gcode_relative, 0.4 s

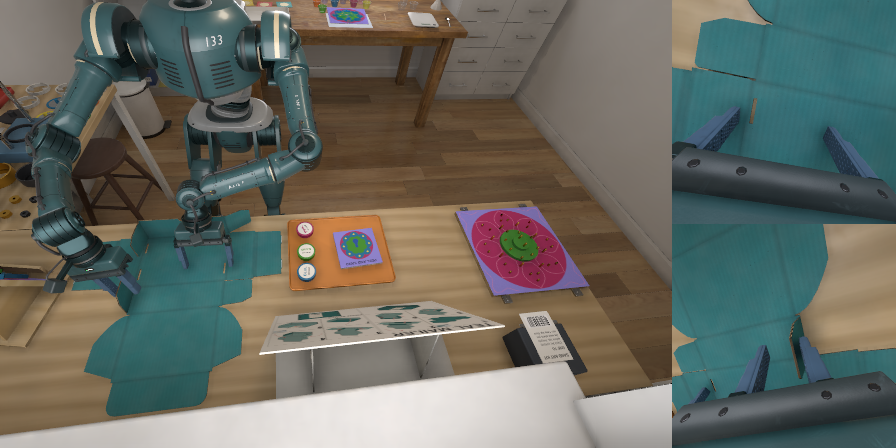R 616 -150 70, 20 19 -96, 5 -98 -18, 40. L 517 11 17, 37 1 -93, 4 -100 0, 110. Base. Camera 943 295 774, -59 8 -80, 6 100 6

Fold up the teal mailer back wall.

T1 G91 G1 X2.0 Y-15.3 Z-10.9 A-9.9 B7.7 C0.9 S40.0
